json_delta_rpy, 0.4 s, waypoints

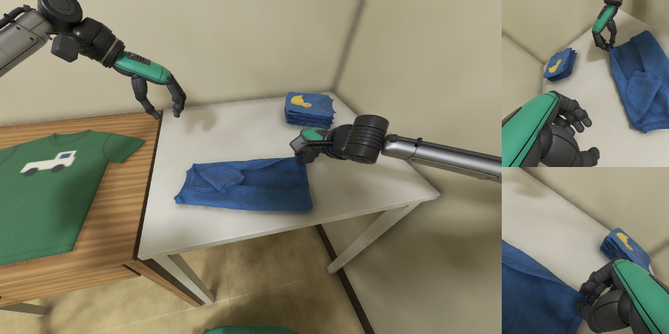R 553 -139 34, 14 9 -99, 98 13 15, 0, tips 16 44 122, 21 57 125, 4 56 124, -13 53 122, -28 55 109. L 599 207 154, 0 -1 -100, -31 95 0, 30, tips 15 -25 124, 21 -70 125, 4 -69 125, -13 -70 121, -27 -72 109. Base. Head 0 34. Camera 185 0 407, 68 0 -74, 0 -100 0

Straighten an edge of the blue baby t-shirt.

{"right": {"position": {"x": -15.1, "y": 0.9, "z": 4.3}, "rotation": {"roll": 2.4, "pitch": -8.9, "yaw": -0.3}, "thumb": {"thumb_x": 0.8, "thumb_y": 10.8, "thumb_z": -4.7}, "index": {"index_x": -0.8, "index_y": -10.9, "index_z": -4.0}, "middle": {"middle_x": 0.1, "middle_y": -2.5, "middle_z": -1.0}, "ring": {"ring_x": 0.0, "ring_y": -0.1, "ring_z": 0.0}, "little": {"little_x": 0.1, "little_y": -0.1, "little_z": 0.0}}, "left": {"position": {"x": -0.2, "y": -0.1, "z": 0.0}, "thumb": {"thumb_x": 0.4, "thumb_y": -0.3, "thumb_z": -0.4}, "index": {"index_x": 0.0, "index_y": -0.1, "index_z": 0.0}, "middle": {"middle_x": 0.0, "middle_y": 0.4, "middle_z": -0.4}, "ring": {"ring_x": 0.0, "ring_y": -0.1, "ring_z": 0.0}, "little": {"little_x": 0.0, "little_y": -0.2, "little_z": 0.0}}}
